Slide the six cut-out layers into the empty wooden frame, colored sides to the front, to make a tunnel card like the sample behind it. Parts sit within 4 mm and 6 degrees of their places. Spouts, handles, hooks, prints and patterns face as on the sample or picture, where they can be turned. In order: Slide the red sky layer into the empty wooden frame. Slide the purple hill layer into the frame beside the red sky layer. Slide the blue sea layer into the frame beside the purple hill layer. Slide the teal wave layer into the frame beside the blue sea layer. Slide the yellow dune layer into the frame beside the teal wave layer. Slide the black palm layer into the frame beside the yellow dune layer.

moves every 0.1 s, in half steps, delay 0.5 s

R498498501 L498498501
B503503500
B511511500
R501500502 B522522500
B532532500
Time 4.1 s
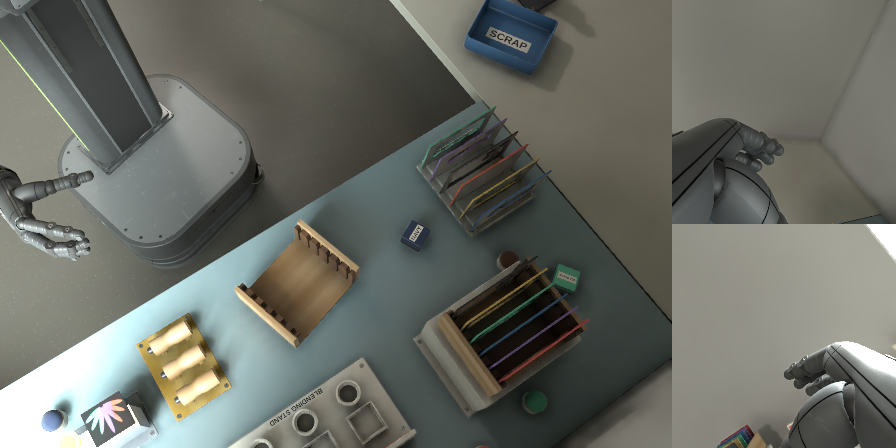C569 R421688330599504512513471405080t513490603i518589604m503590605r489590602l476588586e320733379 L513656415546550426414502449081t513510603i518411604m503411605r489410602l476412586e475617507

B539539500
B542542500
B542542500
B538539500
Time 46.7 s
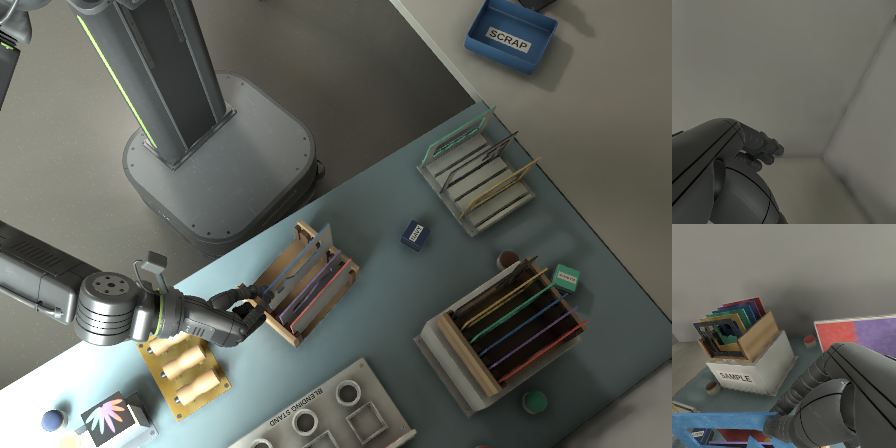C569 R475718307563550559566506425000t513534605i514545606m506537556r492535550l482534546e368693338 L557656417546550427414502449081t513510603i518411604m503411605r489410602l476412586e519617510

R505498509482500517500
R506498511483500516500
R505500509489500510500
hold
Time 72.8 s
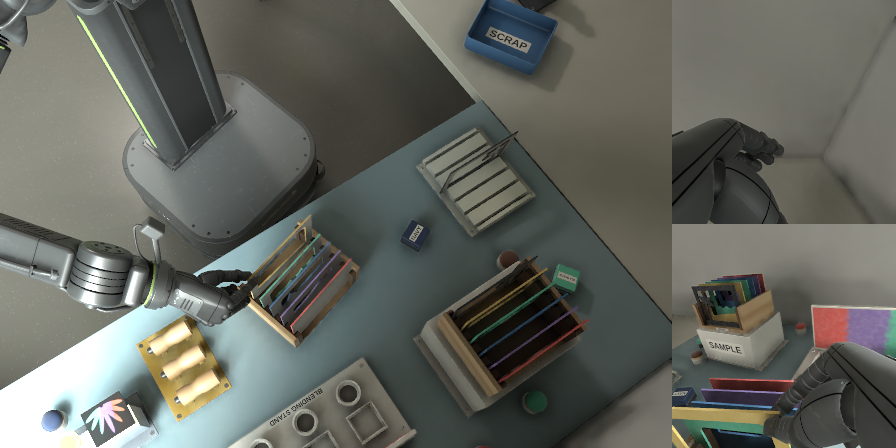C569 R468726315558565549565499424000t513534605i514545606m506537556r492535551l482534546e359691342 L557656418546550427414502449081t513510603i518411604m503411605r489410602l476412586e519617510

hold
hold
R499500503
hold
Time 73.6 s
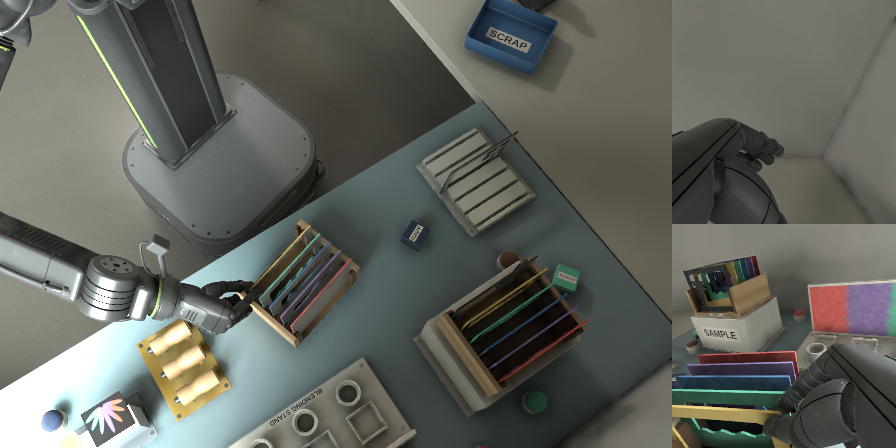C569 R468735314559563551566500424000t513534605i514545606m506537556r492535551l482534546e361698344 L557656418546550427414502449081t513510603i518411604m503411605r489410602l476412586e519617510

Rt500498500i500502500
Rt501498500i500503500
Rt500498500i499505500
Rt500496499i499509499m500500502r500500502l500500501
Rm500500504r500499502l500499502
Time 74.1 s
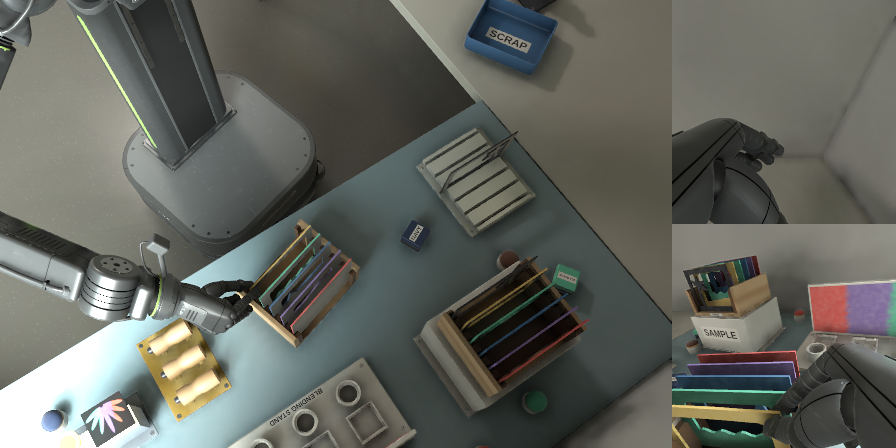C569 R468735314559563551566500424000t513532605i514545606m506537556r492535551l482534546e361698344 L557656418546550427414502449081t513510603i518411604m503411605r489410602l476412586e519617509

Rt500498500i500504499m500500504r500499503
Rl500499502
R495494498i500499500m499500502
R487486493t500501500r500500502l500500501
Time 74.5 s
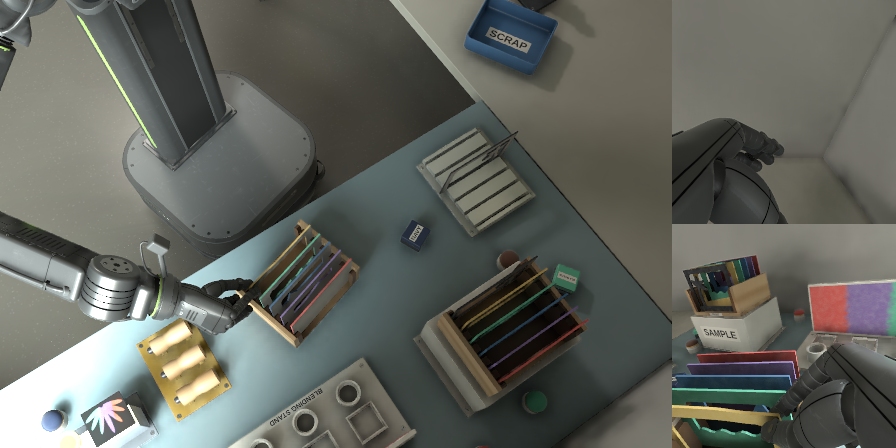C569 R468735314559563551566500425001t513529605i513549606m506536558r492535552l482534546e361698344 L558656417546550427414502449081t513510603i518411604m503411605r489410602l476412586e519617509

R485470488l501500501
R487450489m500500501
R511440503500502500500l500500501
R548440527
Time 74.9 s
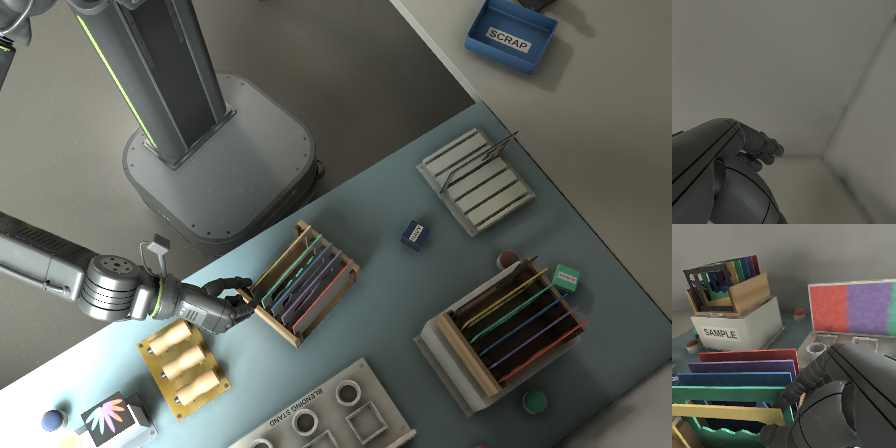C569 R468735314559563551566500425004t513527605i513551605m506536561r492534554l482532549e361698344 L557656418546550427414502449081t513510603i518411604m503411605r489410602l476412586e519617510

R583452551502504499500
R604466565502506499500
R612480570502508499500
R614490571503508501500
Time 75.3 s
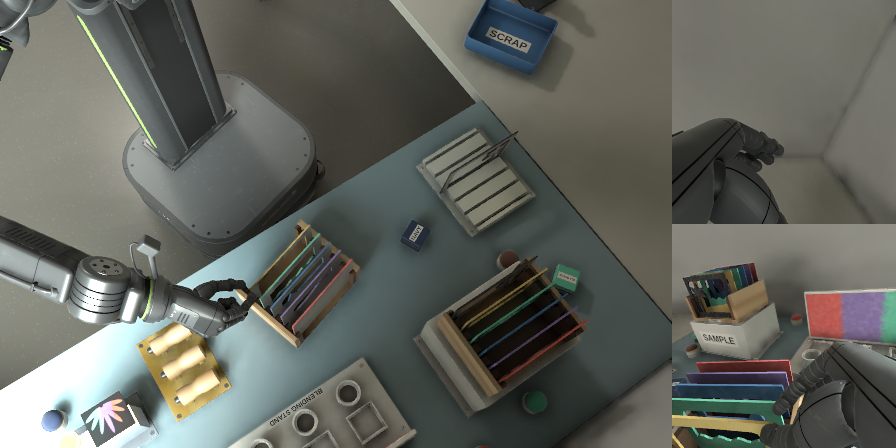C569 R466728313559563550565500424003t513528605i513551605m505536562r492534555l482532550e359694343 L557656417546550427414502449081t513510603i518411604m503411605r489410602l476412586e519617509

R614494571
R614496573500506500500
R613498572500508500500
R613498572500508500500
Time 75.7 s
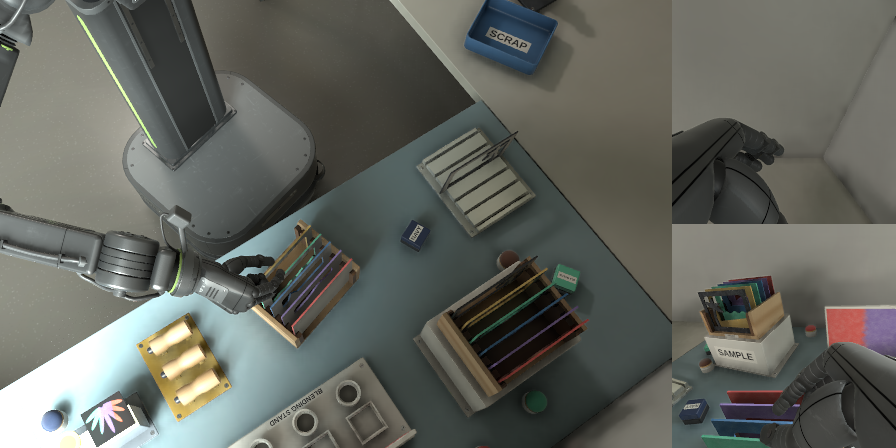C569 R485722323560563549563501422002t513528605i513551605m505536562r492534555l482532550e369698340 L558656417546550427414502448081t513510603i518411604m503411605r489410602l476412586e519617509

R613498572503508501500
R613498572502508499500
R613498572502508499500e622524537
R612502570500508500500
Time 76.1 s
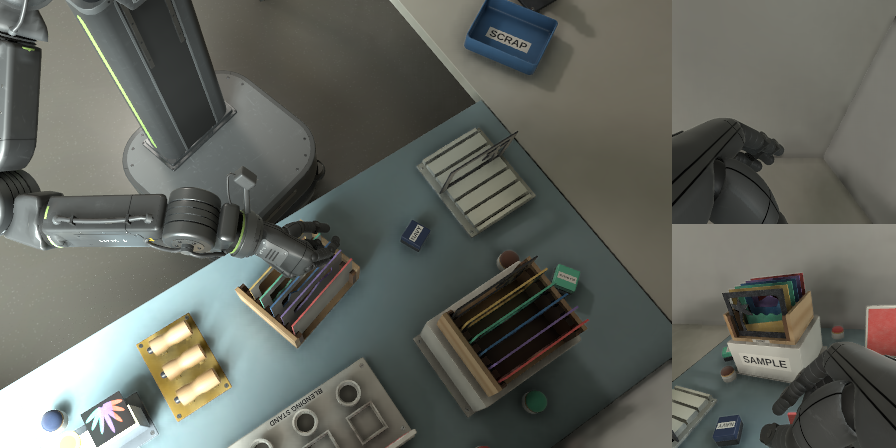C569 R502721334562563548560502420002t513528605i513551605m505536562r492534555l482532550e387709341 L558656418546550427414502448081t513510603i518411604m503411605r489410602l476412586e519617509

R604510565501506502500
R590528559501506502500
R570544547
R549556533
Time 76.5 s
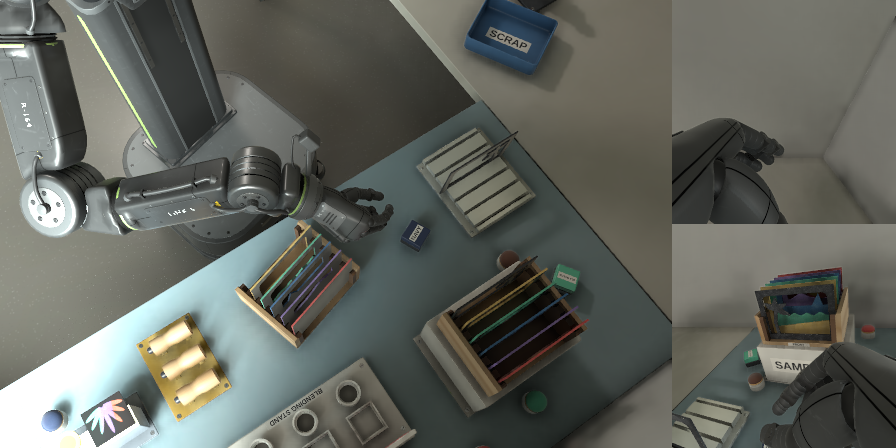C569 R524721347564562546556503417002t513528605i513551605m505536562r492534555l482532550e408716346 L558656418546550427414502448081t513510603i518411604m503411605r489410602l476412586e519617510

R532556522
R522544516
R518530513
R516522514
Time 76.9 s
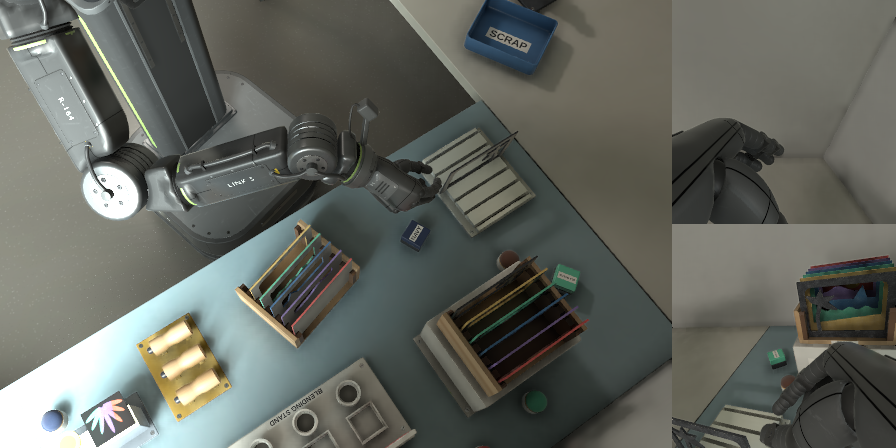C569 R539725356564562544554504416002t513528605i513551605m505536562r492534555l482532550e424718354 L558656418546550427414502448081t513510603i518411604m503411605r489410602l476412586e519617509

R512514510
hold
hold
R497500499
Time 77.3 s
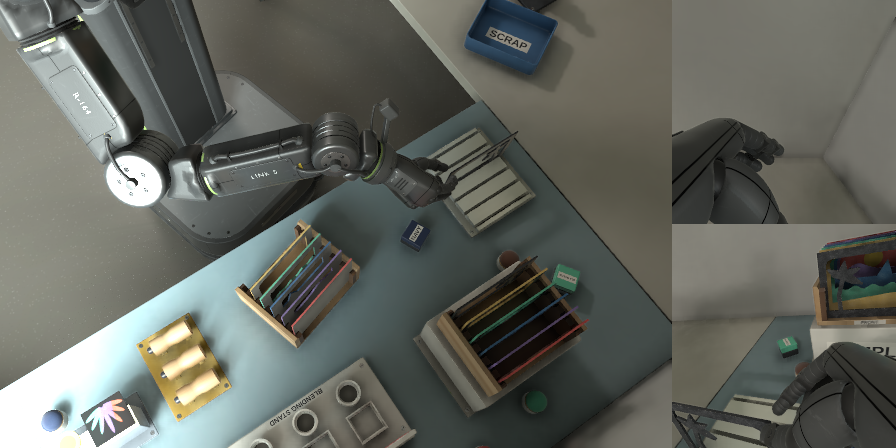C569 R544733360564562544554504416002t513528605i513551605m505536562r492534555l482532550e429720359 L558656418546550427414502448081t513510603i518411604m503411605r489410602l476412586e519617510

hold
hold
hold
hold
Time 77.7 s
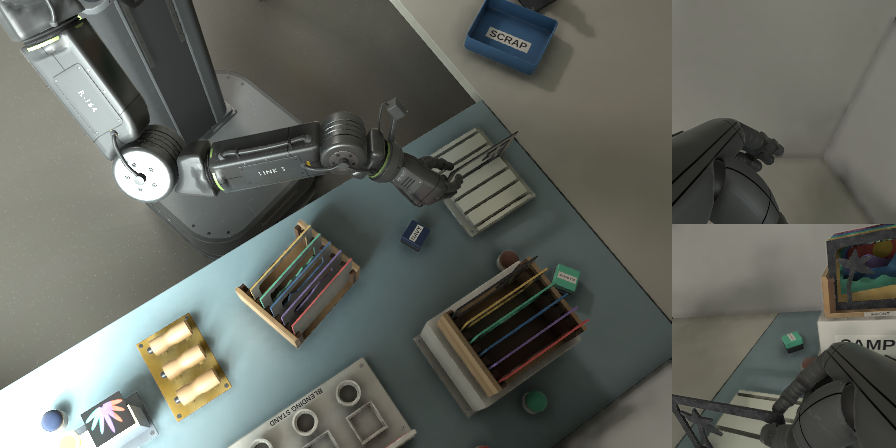C569 R546735361565563544554504416002t513528605i513551605m505536562r492534555l482532550e430721361 L558656418545550426414502449081t513510603i518411604m503411605r489410602l476412586e519617510

R496498497
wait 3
Rt500504500i500498501
Rt500506500i500496501
Ri500495500
Rt500506500i501492499
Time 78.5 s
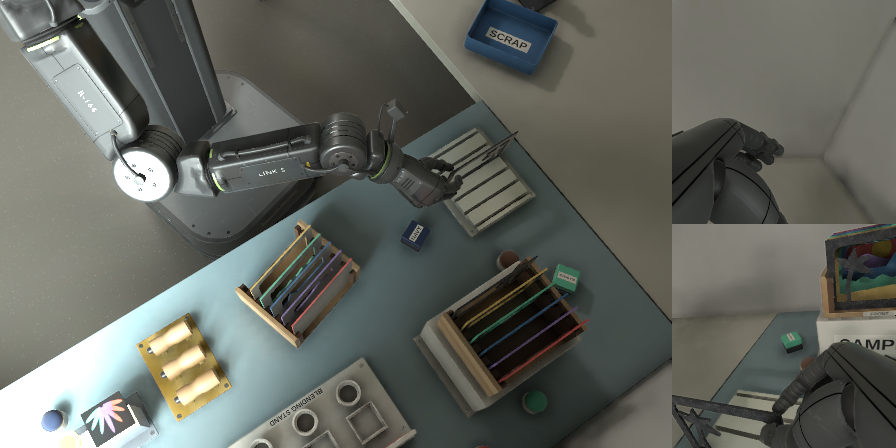C569 R546735361565563544554504416002t513528605i513551605m505536562r492534555l482532550e430721361 L558656418545550426414502449081t513510603i518411604m503411605r489410602l476412586e519617510

R497496499t500505498i501493498m500500499
R497486499501502497500t500506498i501493498m500500498r500500498l501501498
R497470499504504495500t500508497i501492497m500500497e501494493
R495446496510508493500i501493498m500500497r500500497
R493422490511510492500m500500497l500500498
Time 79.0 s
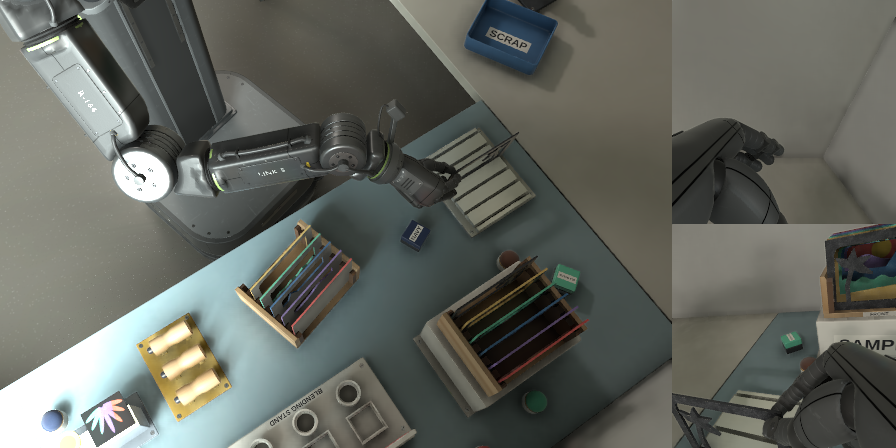C569 R546735361565563544554504416000t513533605i513546606m505536562r492534555l482532550e430721361 L558656418545550426414502449081t513510603i518411604m503411605r489410602l476412586e519617510

R476404481510508493500r499500498
R456400469506504494500
R427418457504498495500
R405444449502492495500m500500499r500501499l500501499e420484443
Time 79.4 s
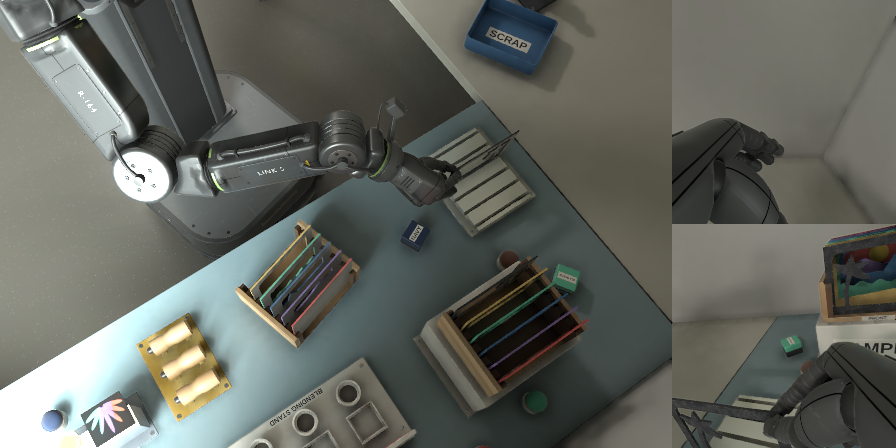C569 R546731360567560544552505415000t513534605i514545606m505536560r492534553l483533548e430720360 L558656418545550427414502449081t513510603i518411604m503411605r489410602l476412586e519617510

R389466444500488496500e397486442
R382478445498486496500e384482444
R380482444499486498500
R380484444501486497500t502507498
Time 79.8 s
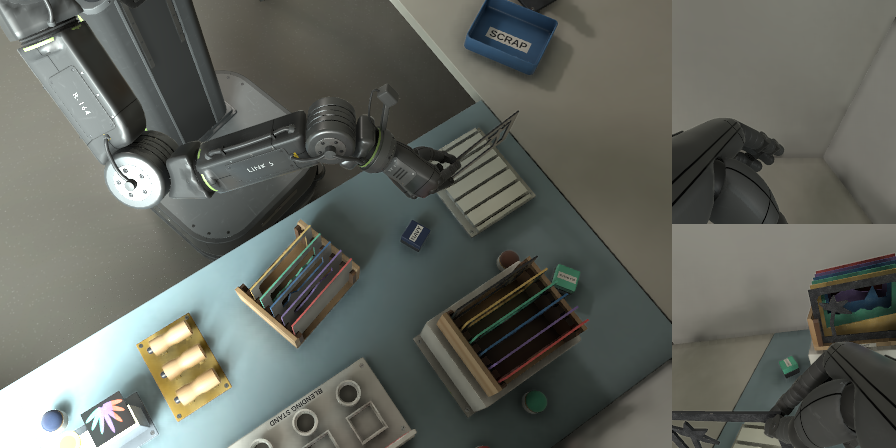C569 R538714354570555545549507413000t512534605i514545606m505536558r491534552l482533547e427718355 L558656418545550426414502449081t513510603i518411604m503411605r489410602l476412586e519617510

R380484444501486497500
R380484444500484496500
R378486445500484496500
R380486444500486496500
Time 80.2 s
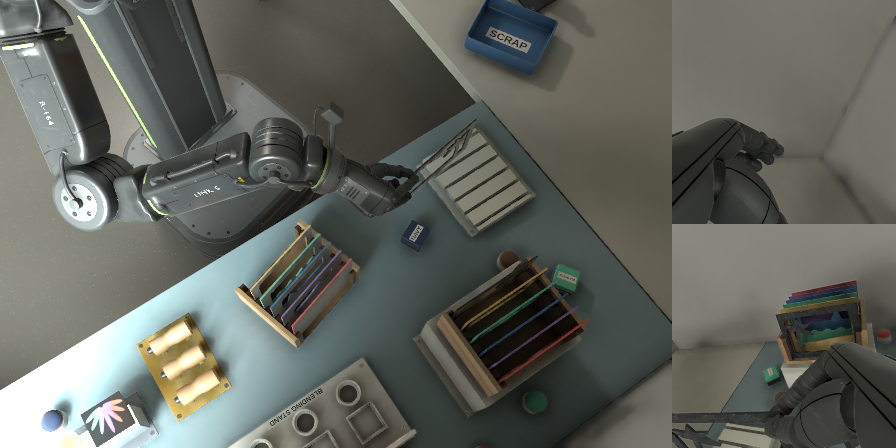C569 R519710345568554549556505417000t512534605i514545606m505536557r492534551l482534546e408715345 L558656418545550426414502449081t513510603i518411604m503411605r489410602l476412586e519617510

R381488446501486497500
R385490445499488498500
R392496446499490498500
R399500447
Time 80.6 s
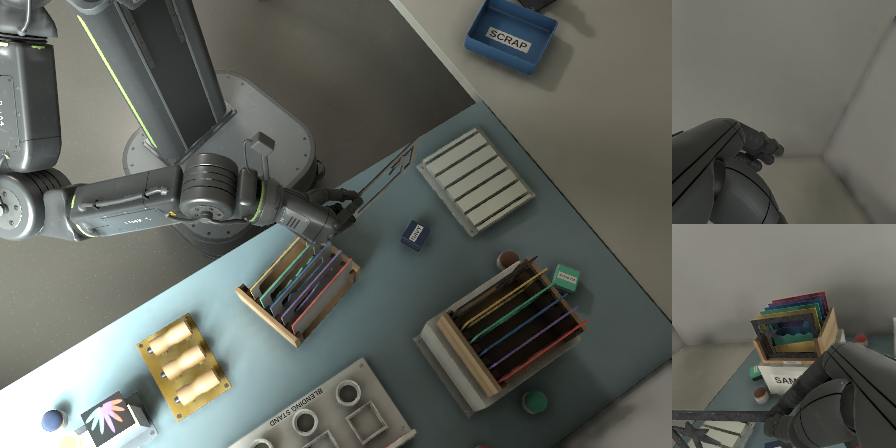C569 R501707336565553554562504421000t513534605i514545606m505536557r492534551l482534546e387709340 L558656418545550426414502449081t513510603i518411604m503411605r489410602l476412586e519617510

R408506451
R419510454500498500500
R436510464
R455506474
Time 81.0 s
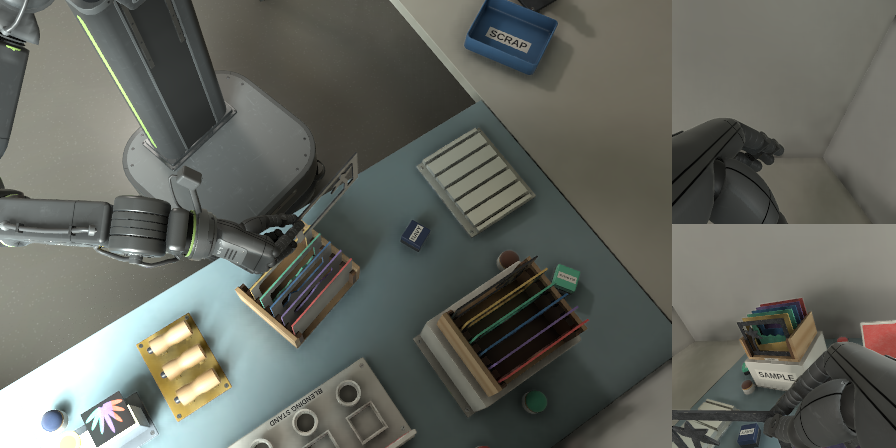C569 R481706327562552558567503426000t513534605i514545606m505536557r492534551l482534546e368699341 L557656418545550426414502449081t513510603i518411604m503411605r489410602l476412586e519617510

R473504487
hold
R496500500
hold
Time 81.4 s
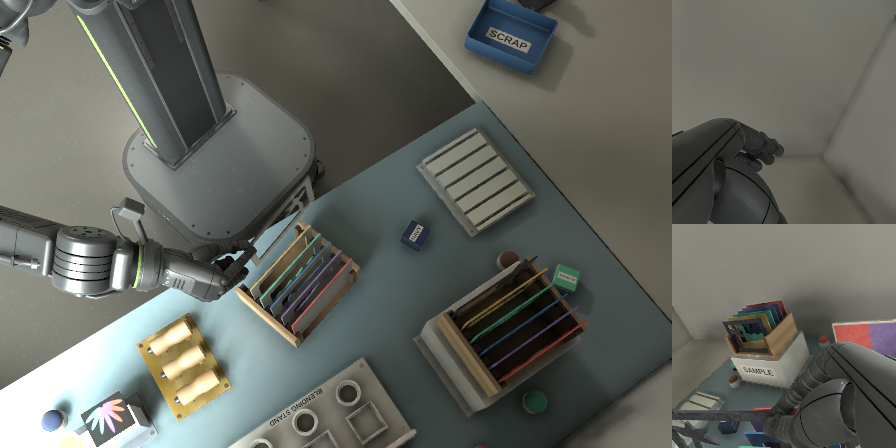C569 R467707319562552559568503427000t513534605i514545606m505536557r492534551l482534546e357692343 L557656418545550426414502449081t513510603i518411604m503411605r489410602l476412586e519617510

hold
hold
hold
R500500504
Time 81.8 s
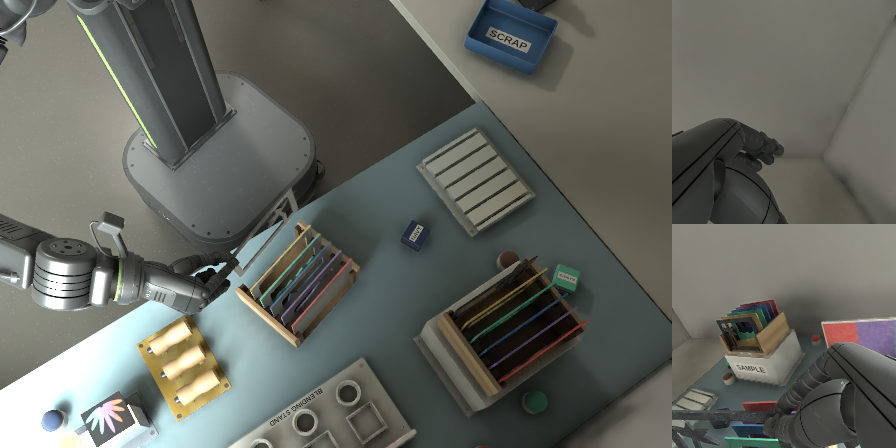C569 R464708317561552560568503427000t513534605i514545606m505536557r492534551l482534546e355692344 L557656417546550427414502449081t513510603i518411604m503411605r489410602l476412586e519617509

hold
hold
hold
R499512503497502499500
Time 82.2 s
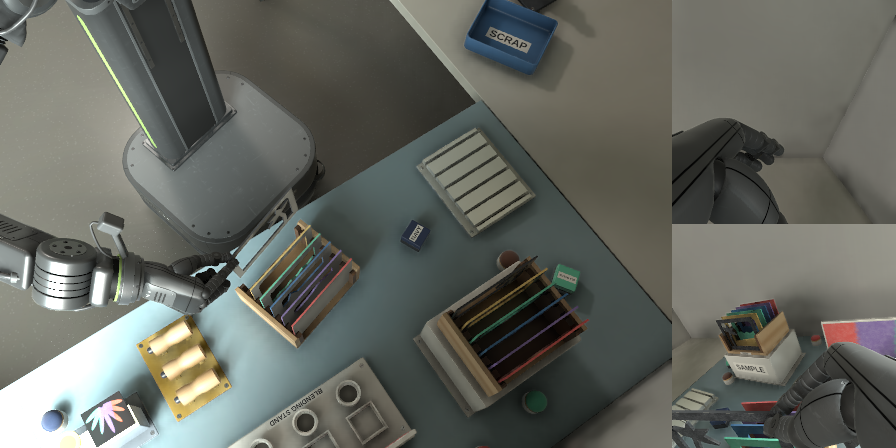C569 R464708317561552560568503427000t513534605i514545606m505536557r492534551l482534546e355692344 L557656417546550427414502449081t513510603i518411604m503411605r489410602l476412586e519617509

R499526503496504500500
R500544504496504500500
R500554504496504500500
R499550503496504500500
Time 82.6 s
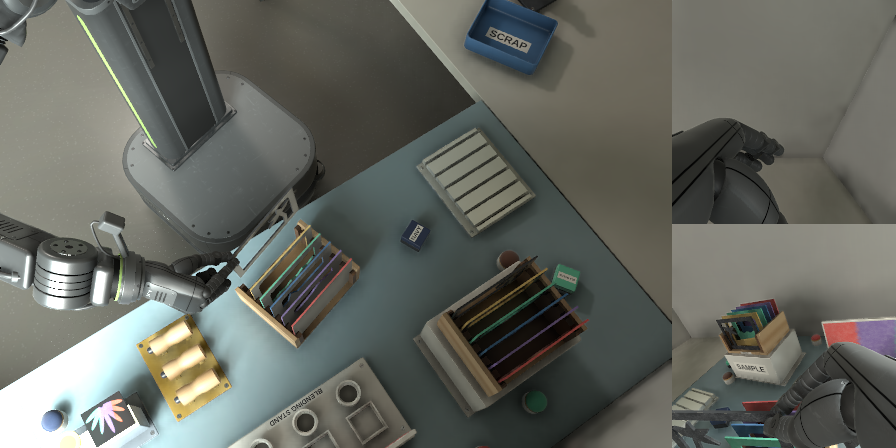C569 R464708317561552559568503427000t513534605i514545606m505536557r492534551l482534546e355692344 L557656417546550427414502449081t513510603i518411604m503411605r489410602l476412586e519617509

R499540503e501514506
R498528501
R496520502
R499510503492500506500
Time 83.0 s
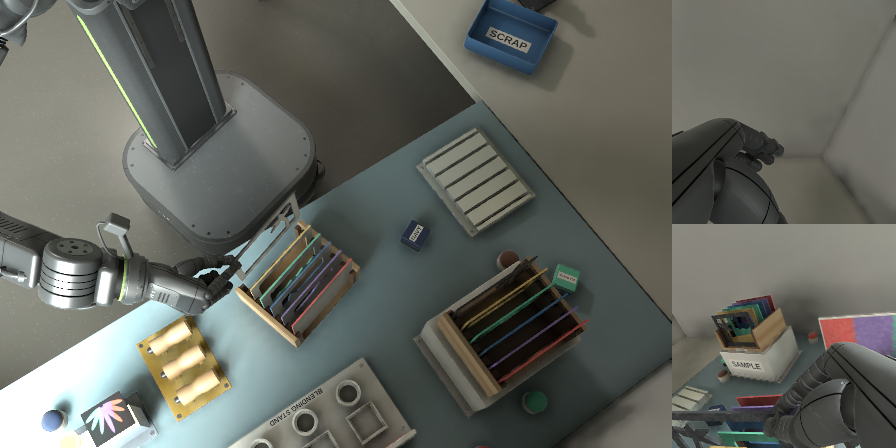C569 R464716317563553557567501425000t513534605i514545606m505536557r492534551l482534546e355694346 L557656418546550427414502449081t513510603i518411604m503411605r489410602l476412586e519617509

R500504504486500512500
R504500507482500517500t502507498
R506500511483500516500
hold
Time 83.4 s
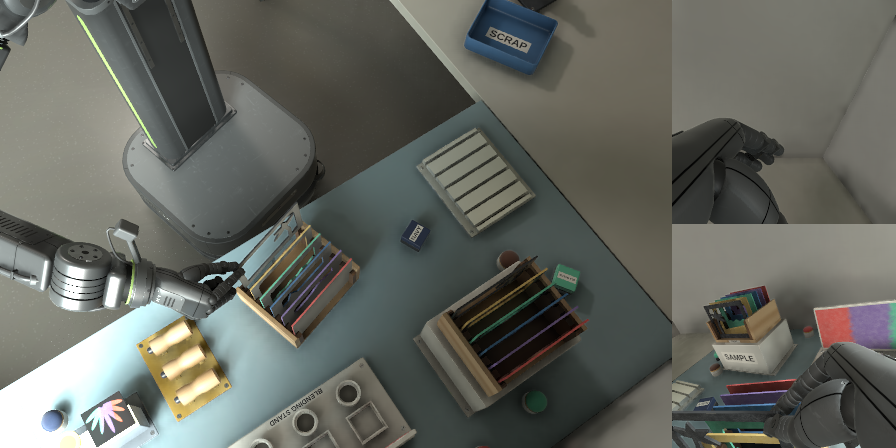C569 R464721317563554556566500425000t513534605i514545606m505536557r492534551l482534546e355697347 L557656418546550427414502449081t513510603i518411604m503411605r489410602l476412586e519617509

hold
R499498503498500501500
hold
hold
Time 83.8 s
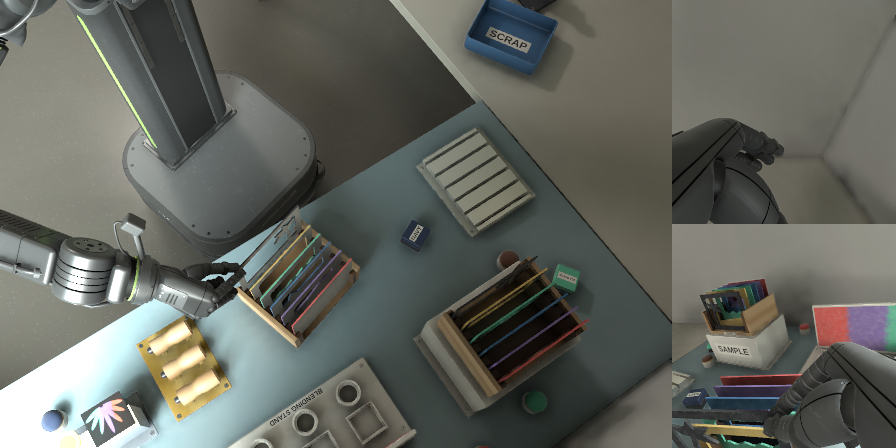C569 R464722318559563551566499425000t513534605i514545606m505536557r492534551l482534546e355692345 L557656418546550427414502448081t513510603i518411604m503411605r489410602l476412586e519617509

R498496496504498495500
R497494495508496494500
R501498497503496496500
R504500503495498503500
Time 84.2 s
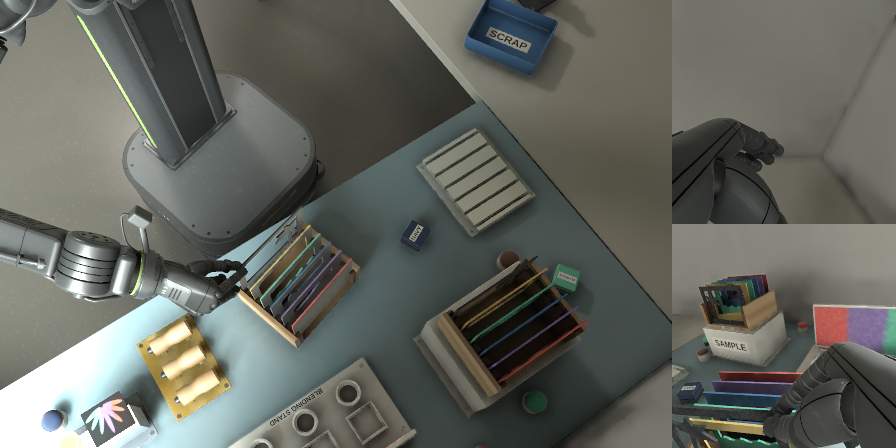C569 R465722318557566549566499425000t513534605i514545606m505536557r492534551l482534546e355691344 L557656417546550427414502449081t513510603i518411604m503411605r489410602l476412586e519617509

hold
hold
hold
R499498503
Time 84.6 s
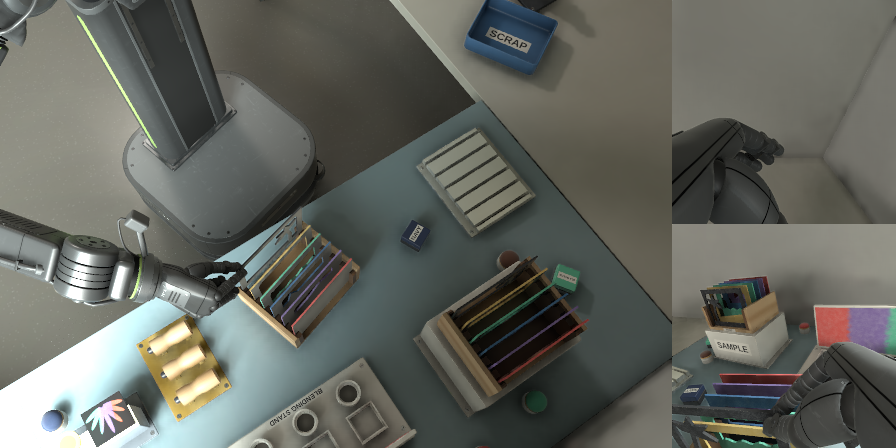C569 R465721318558563552567499426000t513534605i514545606m505536557r492534551l482534546e356693345 L557656418546550427414502449081t513510603i518411604m503411605r489410602l476412586e519617509

hold
R499500503
R496506505496498497500
R494516506495498496500e496504505
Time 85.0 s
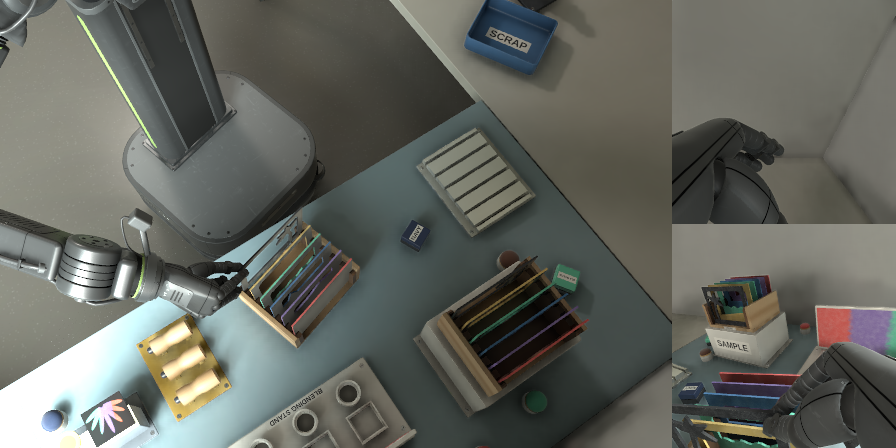C569 R465722318557565550567498426000t514534605i514545606m505536557r492534551l482534546e356693344 L557656418546550427414502449081t513510603i518411604m503411605r489410602l476412586e519617509

R494532506497498495500e498514508
R495544503500498496500
R496550502
R497548499503500496500
R498538501
R498526501
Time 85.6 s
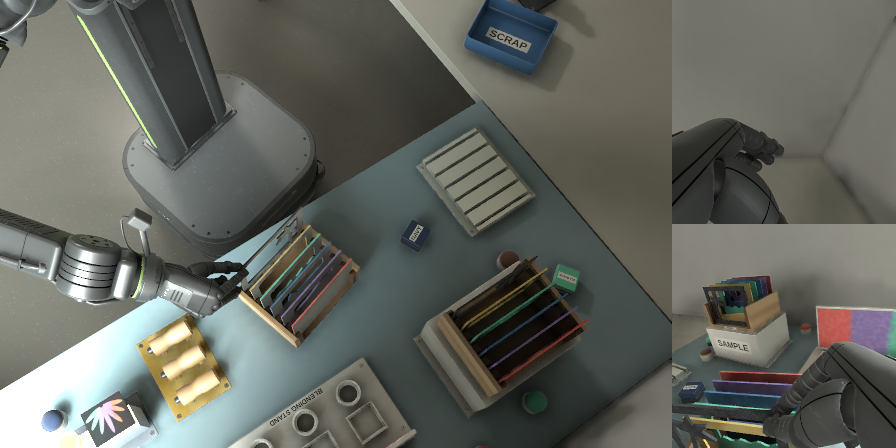C569 R465724318557565550568496427000t514534605i514545606m505536557r492534551l482534546e356693345 L557656418546550427414502449081t513510603i518411604m503411605r489410602l476412586e519617509

R498514501
hold
hold
hold
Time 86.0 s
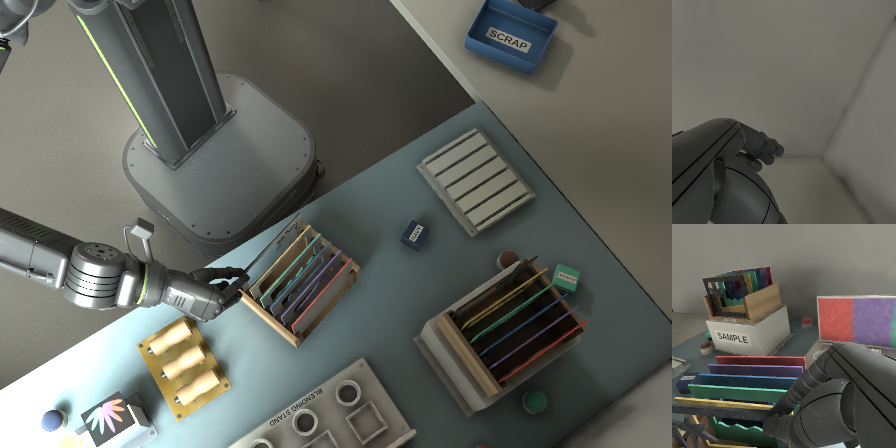C569 R464732318559563551568495427000t514534605i514545606m505536557r492534551l482534546e357699347 L558656417545550427414502449081t513510603i518411604m503411605r489410602l476412586e519617509

Rt501505498i501494498
Rt500502500i500498500
Rt500499500i500501500
Rt500499500i500501500
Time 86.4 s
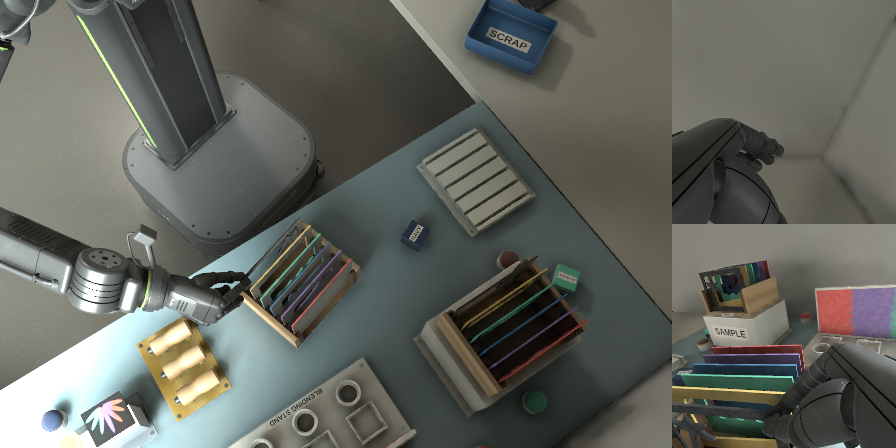C569 R464734318559563551568495427000t514534605i514545606m505536557r492534551l482534546e357701348 L557656418546550427414502449081t513510603i518411604m503411605r489410602l476412586e519617509

Rt500499499i499503500
Rt500499499i499504500
Rt500495500i499509500m500500501r500500501l500500501
Rt500495500i499510499m500500503r500500502l500499502
Rt500497500i500505499m500500504
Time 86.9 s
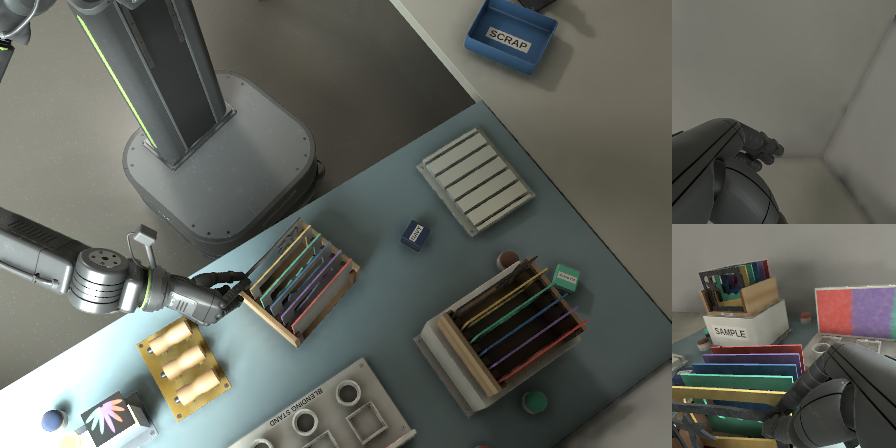C569 R464734318559563551568495427000t513531605i514544606m505536557r492534551l482534546e357701348 L557656418546550427414502449081t513510603i518411604m503411605r489410602l476412586e519617509

Rt500500499i500501500m500500502r500500502l501499502
R498496501m500500502r500500502l501499502
R494492497i500498500m500500502l500500501
R486482491r500500502l500500501
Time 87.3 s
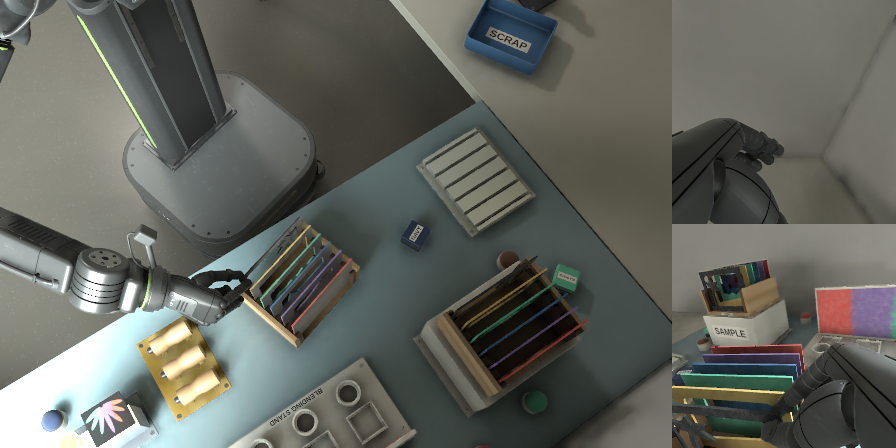C569 R464734318559563551568495427004t513527605i513552605m505536559r492534552l482534547e357701348 L557656418546550427414502449081t513510603i518411604m503411605r489410602l476412586e519617509

R475470484l500500501
R465460480
R453452484
R449448489
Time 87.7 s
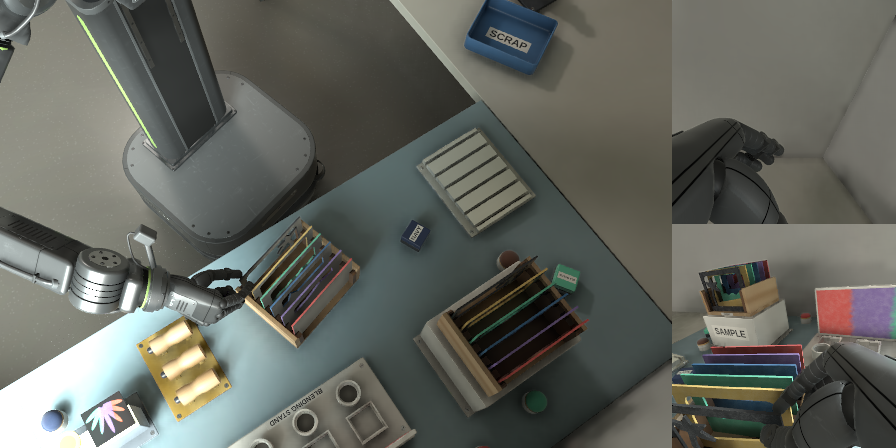C569 R464734317559563551568495427003t513528604i513551606m505536562r492534554l482533549e357700348 L558656418546550427414502449081t513510603i518411604m503411605r489410602l476412586e519617509

R454456495
R466468500
R481482503
R490490503
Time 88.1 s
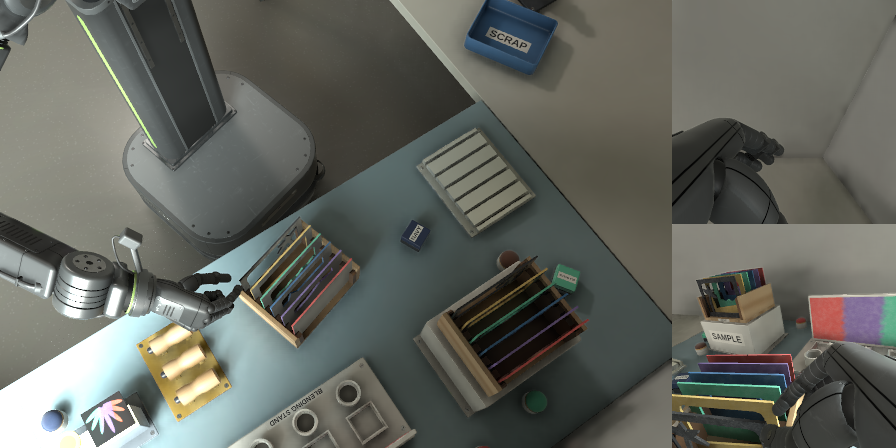C569 R459728314559563550568495427003t513528604i513550606m505536562r492534555l482533550e353696348 L558656417545550427414502449081t513510603i518411604m503411605r489410602l476412586e519617509

R496496502
hold
hold
R491490505t499497501i499504500
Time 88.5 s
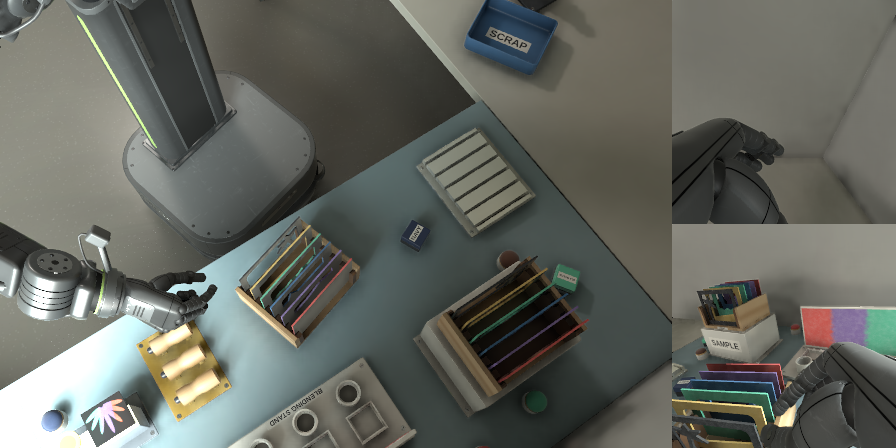C569 R452722314559563550568495427003t513528604i513550606m505536562r492534556l482533550e348690349 L557656418546550427414502449081t513510603i518411604m503411605r489410602l476412586e519617509

R481480508t499491501i499509500e484486508
R462464513t500486500i500514500
R447450519t500486500i500514500
R434440521
R432436520
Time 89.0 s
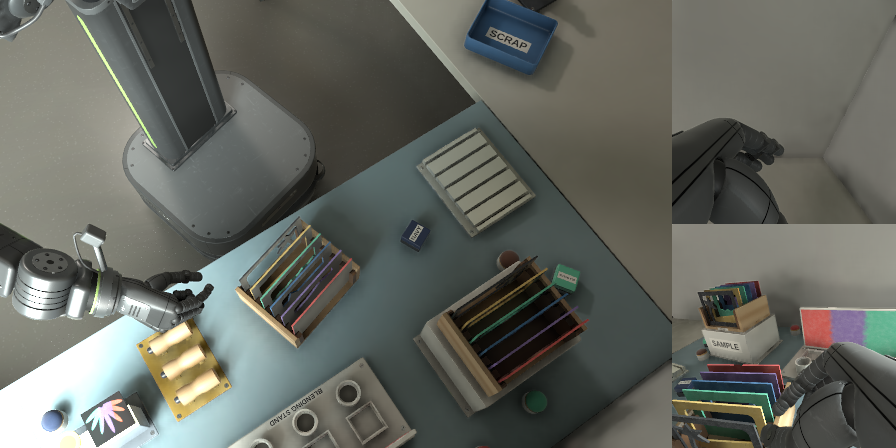C569 R451721314559563551568495427005t513526605i513552606m505536562r492534556l482533550e348690349 L558656417546550427414502449081t513510603i518411604m503411605r489410602l476412586e519617509

R443448517
R459462513
R477480508
hold
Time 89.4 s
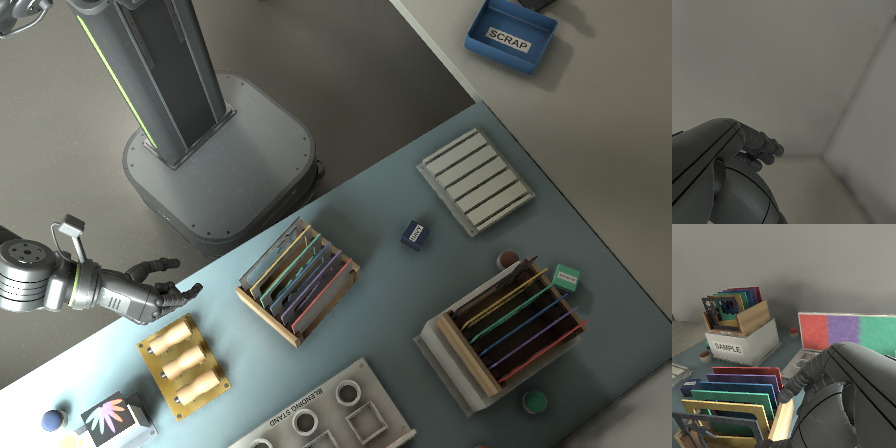C569 R443713316559563550568495427027t512512605i513567606m505536562r492534556l482533550e342690355 L557656418545550427414502449081t513510603i518411604m503411605r489410602l476412586e519617509

hold
hold
hold
hold
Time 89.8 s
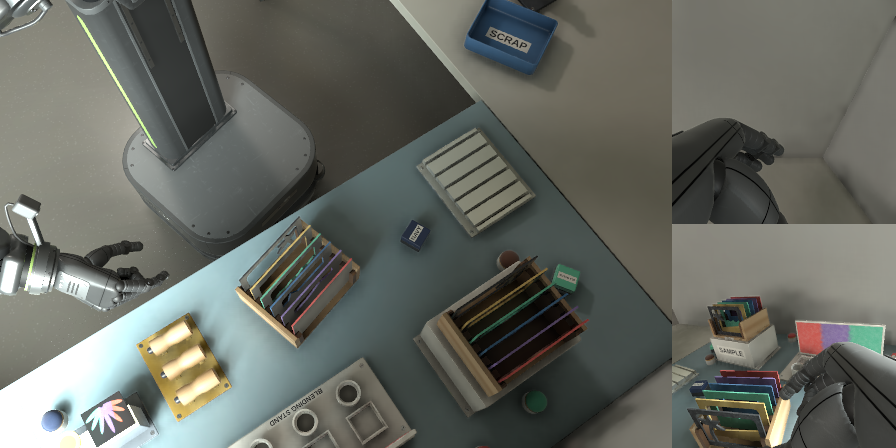C569 R436707318559563550568495427028t512511605i513568606m505536562r492534556l482533550e339693361 L557656418546550427414502449081t513510603i518411604m503411605r489410602l476412586e519617509

hold
hold
hold
hold
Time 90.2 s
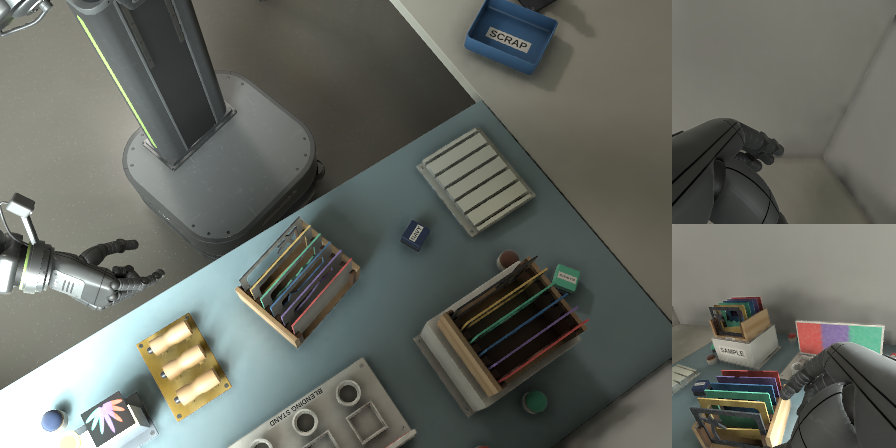C569 R436707318559563551568495427028t512511605i513568606m505536562r492534556l482533550e339694361 L557656417546550427414502449081t513510603i518411604m503411605r489410602l476412586e519617509

hold
hold
hold
hold
